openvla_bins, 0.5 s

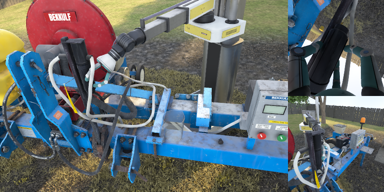R -253 -74 1018, -68 74 -4, 54 46 -71, 57, tips 0 -46 147, 24 18 145, -28 19 145. Camera 925, -9 -81 -58

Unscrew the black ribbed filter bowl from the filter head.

124 131 125 137 213 189 76 128 127 128 130 126 128 127 126 128
